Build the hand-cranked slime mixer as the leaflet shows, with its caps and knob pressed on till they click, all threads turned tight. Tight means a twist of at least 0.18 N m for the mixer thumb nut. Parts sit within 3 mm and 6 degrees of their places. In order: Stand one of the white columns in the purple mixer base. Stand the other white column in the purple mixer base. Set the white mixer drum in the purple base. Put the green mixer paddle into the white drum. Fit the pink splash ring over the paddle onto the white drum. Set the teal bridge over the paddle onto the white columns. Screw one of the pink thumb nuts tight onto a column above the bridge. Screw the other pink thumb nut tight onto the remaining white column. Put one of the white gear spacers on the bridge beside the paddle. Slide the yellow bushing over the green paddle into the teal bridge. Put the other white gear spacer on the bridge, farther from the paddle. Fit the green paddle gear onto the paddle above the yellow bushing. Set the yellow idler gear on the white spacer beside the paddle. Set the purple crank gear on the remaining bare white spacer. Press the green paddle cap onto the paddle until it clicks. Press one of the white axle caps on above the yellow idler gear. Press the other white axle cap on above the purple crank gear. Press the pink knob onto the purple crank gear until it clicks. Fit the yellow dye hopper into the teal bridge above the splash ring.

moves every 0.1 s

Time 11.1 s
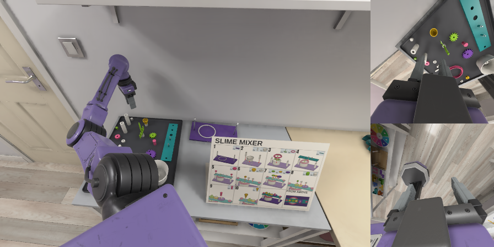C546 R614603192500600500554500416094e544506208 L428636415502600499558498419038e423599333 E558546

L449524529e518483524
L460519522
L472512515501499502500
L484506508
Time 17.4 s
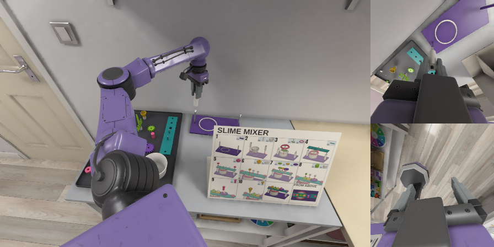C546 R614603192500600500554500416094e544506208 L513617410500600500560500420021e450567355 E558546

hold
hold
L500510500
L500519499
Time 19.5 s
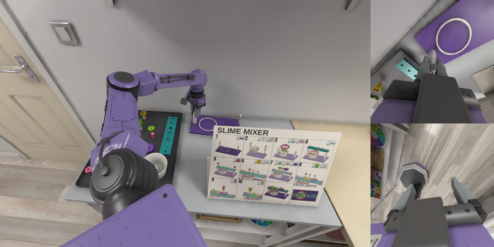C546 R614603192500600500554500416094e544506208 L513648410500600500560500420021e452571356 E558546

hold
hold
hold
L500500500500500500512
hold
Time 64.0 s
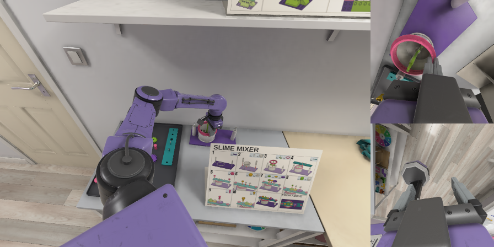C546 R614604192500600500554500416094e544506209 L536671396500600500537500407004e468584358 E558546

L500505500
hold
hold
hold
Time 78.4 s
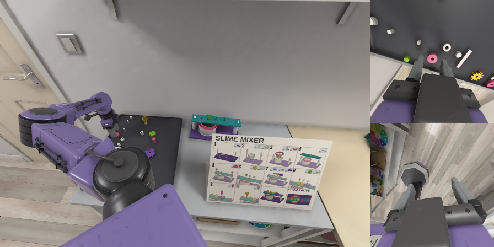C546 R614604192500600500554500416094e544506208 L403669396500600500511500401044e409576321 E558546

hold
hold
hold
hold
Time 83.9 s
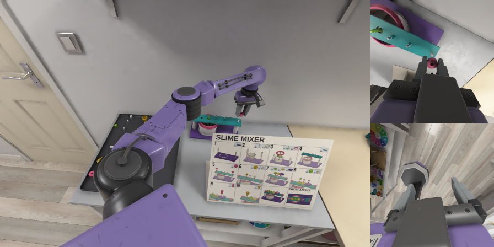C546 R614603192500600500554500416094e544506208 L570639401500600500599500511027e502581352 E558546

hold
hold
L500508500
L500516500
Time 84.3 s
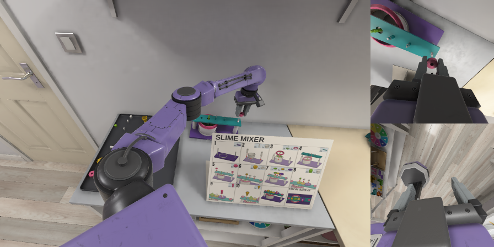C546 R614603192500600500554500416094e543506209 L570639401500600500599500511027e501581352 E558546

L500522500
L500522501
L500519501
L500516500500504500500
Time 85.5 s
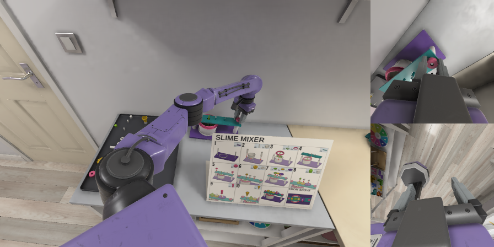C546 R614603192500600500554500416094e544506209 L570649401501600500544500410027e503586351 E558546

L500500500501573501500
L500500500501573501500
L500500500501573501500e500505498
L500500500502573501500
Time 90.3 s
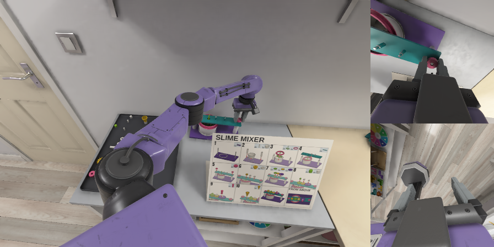C546 R614603192500600500554500416094e544506209 L570650401500600500600500504027e503585351 E558546

L500500500500573500500
L500500500501573500500
L500500500501574500500
L500500500501573500500e498505500
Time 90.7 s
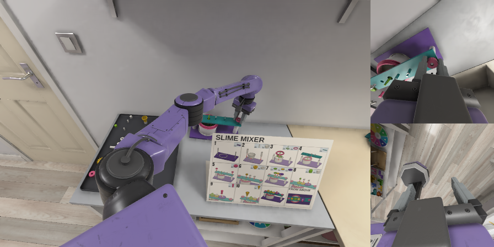C546 R614603192500600500554500416094e544506209 L570650401500600500562500421027e503586351 E558546

L500500500500573500500
L500500500501573500500
L500500500501573500500
L500500500501573500500e499503500
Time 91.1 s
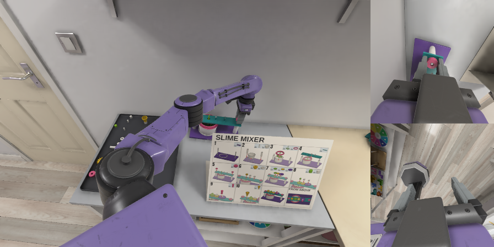C546 R614603192500600500554500416094e544506209 L570650401501600500494500400027e503587351 E558546

L500500500501573500500
L500500500501573500500
L500500500501574500500
L500500500501574500500e499504499
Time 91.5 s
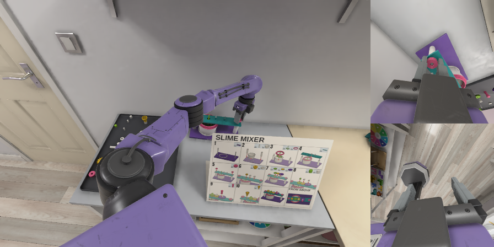C546 R614603192500600500554500416094e543506209 L570650401500600500422500438027e503587350 E558546

L500500500501573500500
L500500500501573500500
L500500500501573500500
L500500500501573500500e499503500
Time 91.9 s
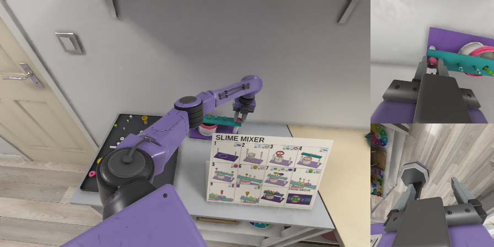C546 R614603192500600500554500416094e544506209 L570650401500600500404500527027e503588350 E558546

L500500500500569500500
L500500500500550500500
hold
hold
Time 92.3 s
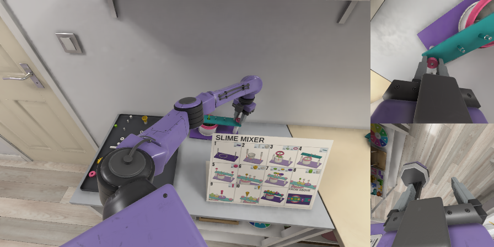C546 R614604192500600500554500416094e544506209 L570650401500600500438500579027e503589350 E558546

L500500500500502500500
hold
hold
hold
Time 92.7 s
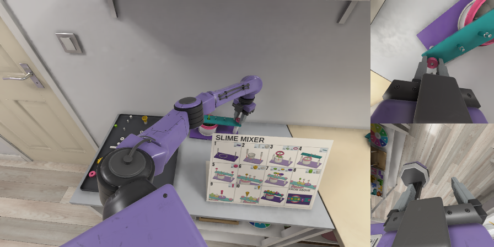C546 R614604192500600500554500416094e544506209 L570650401500600500440500580027e503589350 E558546

L500500500500477500510
L500500500500454500508e500500500
L500500500500434500500
L500499500500428500500
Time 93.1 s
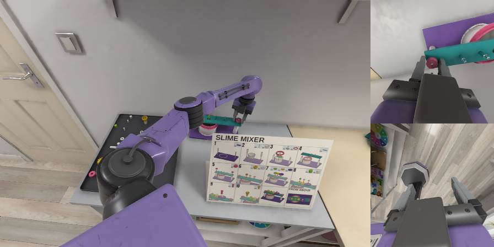C546 R614603192500600500554500416094e544506209 L570650401500600500409500542035e503589350 E558546

L500499500500427500500e499499500
L500499500500427500500
L500500500500427499500
L500500500500427500500e499500499
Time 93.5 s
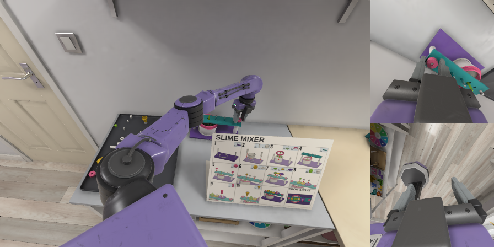C546 R614603192500600500554500416094e543506209 L570650401500600500408501460035e503588350 E558546

L500500500500427500500
L500500500499427500500
L500500500500427500500
L500500500500427500500
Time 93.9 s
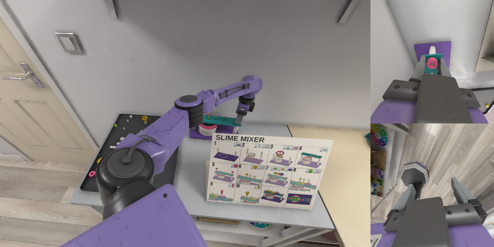C546 R614603192500600500554500416094e544506209 L570650401500600500458500409035e504587350 E558546

L499499500500427500500e500498501
L499500500500427499500
L500500500500427499500
L500500500500427499500e499499501
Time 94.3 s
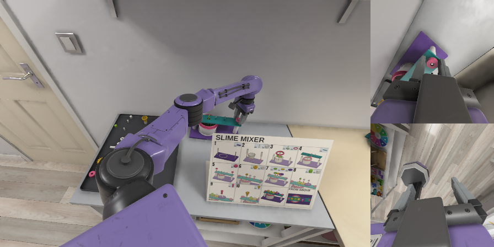C546 R614603192500600500554500416094e544506209 L570650401500600501549501413035e503586351 E558546

L500499500499427500500
L500499500499427500500
L500500500499427500500e501499499
L500500500500427500500
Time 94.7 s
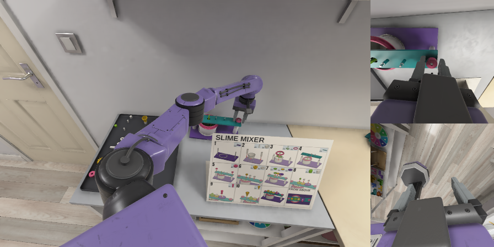C546 R614603192500600500554500416094e544506209 L570650401500600500598500478035e504585351 E558546

L499500500500427500500
L500500500500427500500
L500499500500427499500e498498501
L500500499500434499482
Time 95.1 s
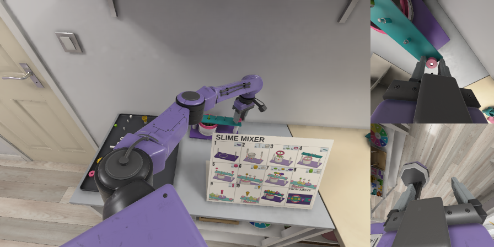C546 R614603192500600500554500416094e543506209 L570649401500600500587500549035e504584351 E558546

L500500499500473500500
L500500500500518500500
L500500500500555500500e501503500
L500501500500569500500
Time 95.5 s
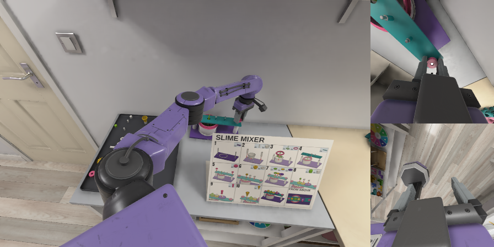C546 R614603192500600500554500416094e544506209 L570650401500600500590500544027e504585351 E558546

L500500500500573500500
L500500500500573500500e500504499
L500500500500573500500
L500500500501573500500
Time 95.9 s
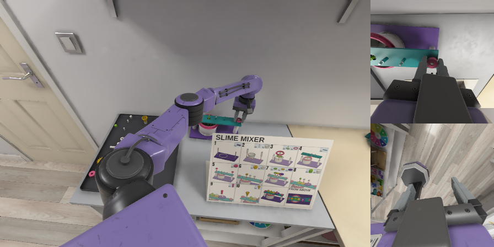C546 R614603192500600500554500416094e544506209 L570650401500600500593500463027e503586351 E558546

L500500500501573500500
L500500500501573500500e499504500
L500500500501573501500
L500500500501573501500
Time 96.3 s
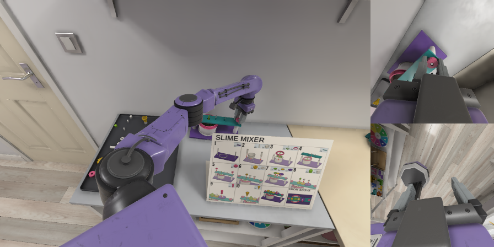C546 R614603192500600500554500416094e544506208 L570650401501600500535500406027e503587351 E558546

L500500500501573501500
L500500500501573500500e500504500
L500500500501573500500
L500500500501573500500
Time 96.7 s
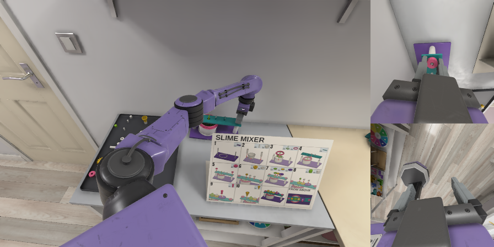C546 R614603192500600500554500416094e544506209 L570650401500600500454500411027e503587350 E558546

L500500500501574500500
L500500500501573500500e501503500
L500500500501573500500
L500500500501573500500
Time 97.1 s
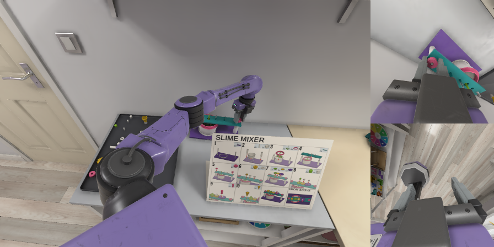C546 R614603192500600500554500416094e544506209 L570650401500600500403500475027e504588350 E558546

L500500500501573500500e499504500
L500500500501573500500
L500500500500573500500
L500500500500570500500
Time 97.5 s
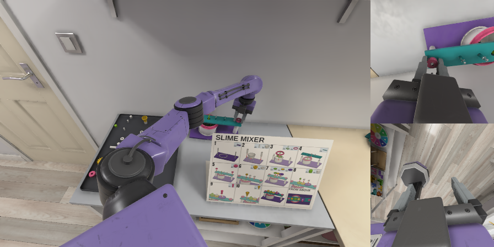C546 R614603192500600500554500416094e544506209 L570650401500600500417500555027e503589350 E558546

L500500500500550500500
L500500500500528500500
hold
hold
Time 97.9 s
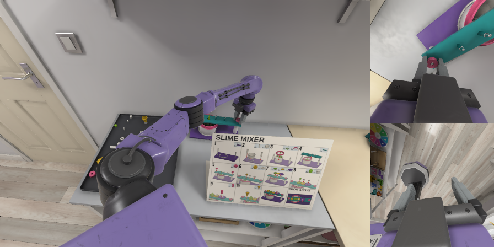C546 R614603192500600500554500416094e544506209 L570650401500600500440500580027e504588350 E558546

hold
hold
L500500500500476500510e500503499
L500500500500453499508
L500500500500434499500
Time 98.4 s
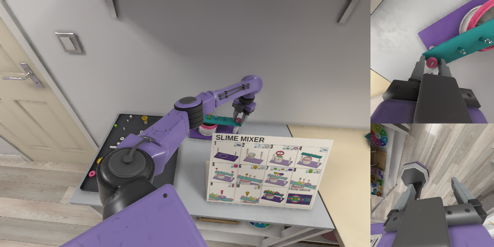C546 R614603192500600500554500416094e544506209 L570650401500600500425500566035e503589350 E558546

L500500500500429500500
L500500500500427500500e500500499
L500500500500427500500
L500500500500427500500
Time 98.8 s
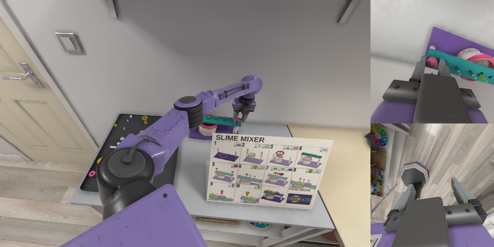C546 R614603192500600500554500416094e544506209 L570650401500600501400500501035e503589350 E558546

L500500500500427500500
L500500500499427499500e501498501
L500499500500427499500
L500499500500427499500
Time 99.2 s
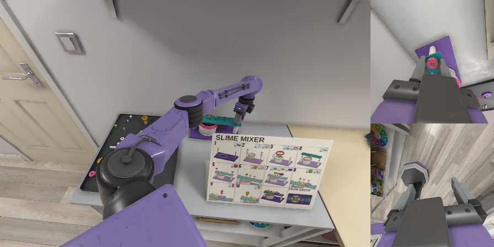C546 R614603192500600500554500416094e544506209 L570650401501600500440501420035e503588350 E558546

L499499500500427500500e500499501
L499500500499427500500
L500500500499427500500
L500500500499427500500
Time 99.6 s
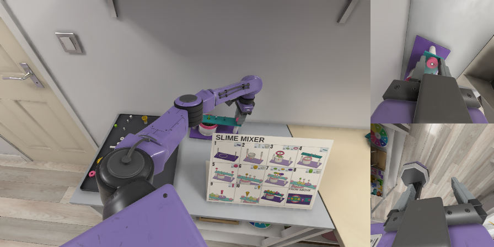C546 R614603192500600500554500416094e544506209 L570650401500600501509501400035e503587351 E558546

L500500500500427500500e500499499
L500500500500427499500
L499500499500427499500
L500499500500427499500
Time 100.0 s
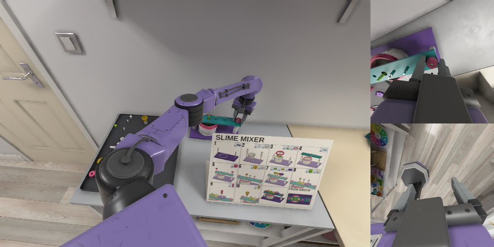C546 R614603192500600500554500416094e544506209 L570650401500600501586500449035e503586351 E558546

L500499500499427500500e502498499
L500500500499427500500
L501500499499427500500
L500500500500427500500
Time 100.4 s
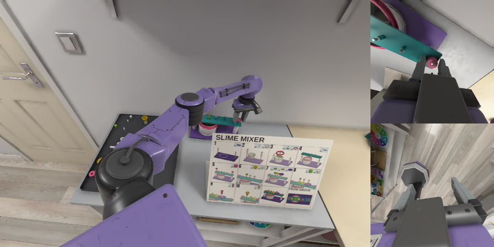C546 R614603192500600500554500416094e543506209 L570650401500600500596500529035e504585351 E558546

L500499500500434500482e499499500
L499500500500473500500
L499500500500518500500
L500501500500554500500
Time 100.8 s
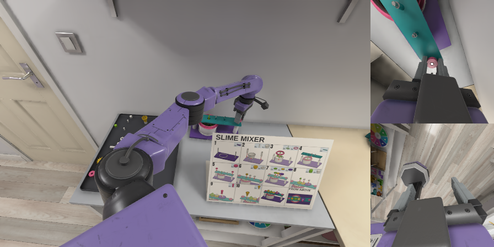C546 R614603192500600500554500416094e543506209 L570650401500600500574500567027e504585351 E558546

L500501500500569500500
L500501500500573500500e500503499
L500501500500574500500
L500501500500573500500
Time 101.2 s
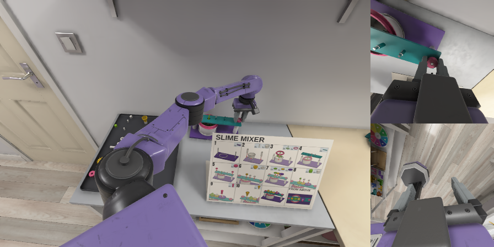C546 R614603192500600500554500416094e544506209 L570650401500600500600500493027e504585351 E558546

L500501500500573500500e500505499
L500501500501573500500
L500501500501573500500
L500501500501573500500
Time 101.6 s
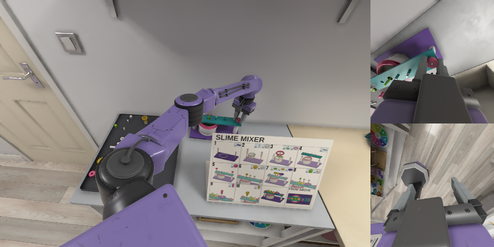C546 R614603192500600500554500416094e544506209 L570650401500600500562500421027e503586351 E558546

L500501500501573500500e501505500
L500501500501573501500
L500500500501573501500
L500500500501573501500
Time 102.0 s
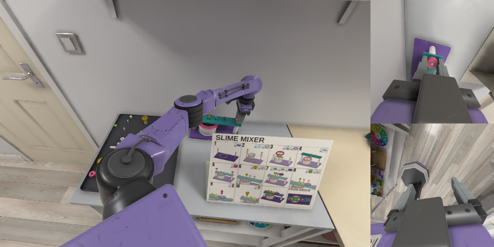C546 R614603192500600500554500416094e544506209 L570650401501600500494500400027e503587350 E558546

L500500500501574500500e500503501
L500501500501574500500
L500501500500573500500
L500501500501573500500e499504500
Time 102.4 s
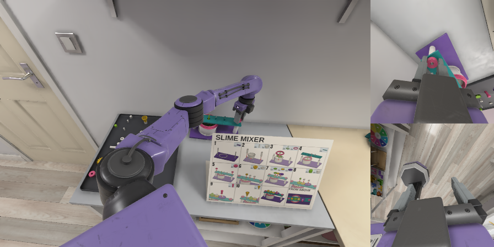C546 R614603192500600500554500416094e543506209 L570650401500600500415500447027e503588350 E558546

L500501500500573500500
L500501500500573500500
L500501500500573500500
L500501500500573500500e499503499
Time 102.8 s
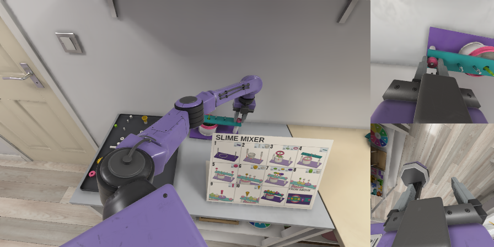C546 R614603192500600500554500416094e544506209 L570650402500600500404500527027e504588350 E558546

L500500500500569500500
L500500500500550500500
L500500500500528500500
hold
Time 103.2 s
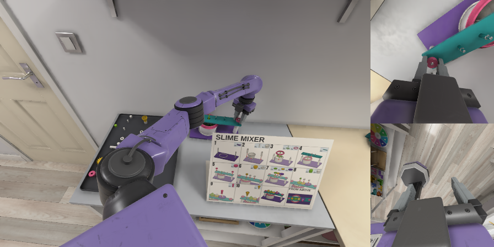C546 R614603192500600500554500416094e543506209 L570650401500600500438500579027e504588350 E558546

hold
hold
hold
L500500500500477500510
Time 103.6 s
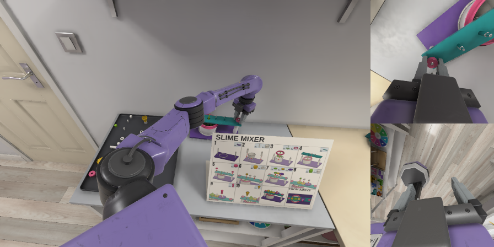C546 R614603192500600500554500416094e543506209 L570650401500600500440500580027e504588350 E558546

L500500500500453500508e499501499
L500500500500434500500
L500500499500428500500
L500500500500427500500
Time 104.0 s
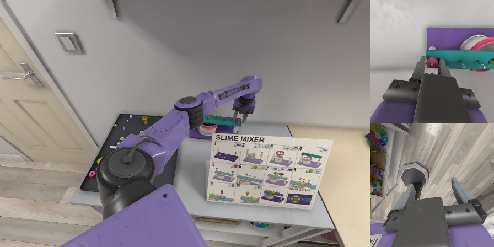C546 R614603192500600500554500416094e544506209 L570650401500600500405500532035e504589350 E558546

L500500500500427500500e499499500
L500500500500427500500
L500500500500427500500
L500500500500427500500e499498500
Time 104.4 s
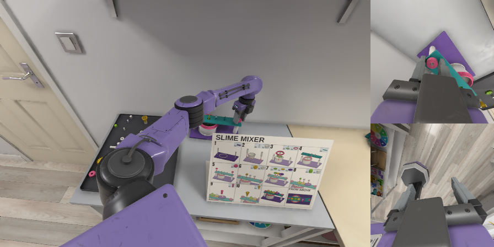C546 R614603192500600500554500416094e544506209 L570650401500600500418500442035e504588350 E558546

L499500500500427500500
L499499500500427499500
L500499500500427499500e499499501
L500500500500427499500
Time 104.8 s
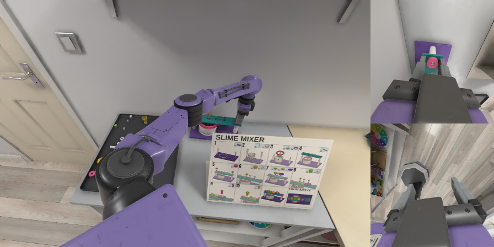C546 R614603192500600500554500416094e543506209 L570650402500600501488501401035e503587351 E558546

L500500499499427500500
L500500500499427500500e501500498
L500499500499427500500
L500500500500427500500
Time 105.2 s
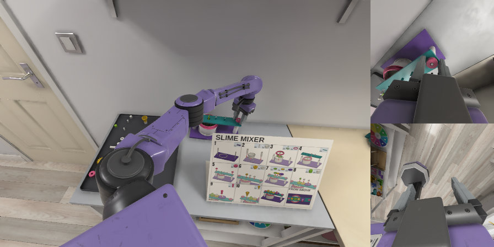C546 R614603192500600500554500416094e544506209 L570650401500600500558500418035e503587350 E558546

L500500500500427500500
L500500500500427499500
L500499500500427499500e498499501
L499500500500427499500
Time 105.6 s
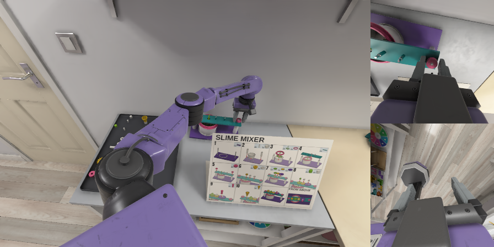C546 R614603192500600500554500416094e543506209 L570650401500600501600500498035e503585351 E558546

L500500499499427500500
L499500500500427500500
L500500500500434500482e499499499
L500499500500473500500
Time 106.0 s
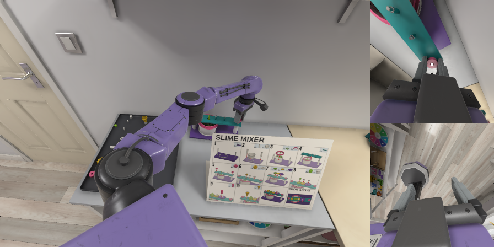C546 R614603192500600500554500416094e544506209 L570650401500600501571500571027e504585351 E558546

L500500499500518500500
L500500500500555500500
L500500500500569500500
L500500500500573500500e498504499
